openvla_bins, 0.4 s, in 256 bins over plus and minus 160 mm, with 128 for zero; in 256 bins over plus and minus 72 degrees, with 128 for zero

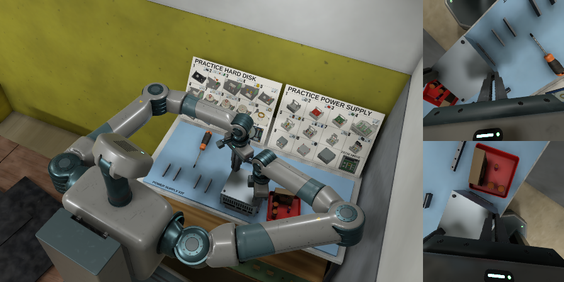R 170 233 1602, -4 63 78, -2 78 -63, 8. L 98 106 1701, -4 63 78, -58 -65 49, 8. Base. Camera 1496, 4 -63 -78

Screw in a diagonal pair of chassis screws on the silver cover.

128 128 128 128 127 127 35 128 129 128 128 128 128 45 128 128 128
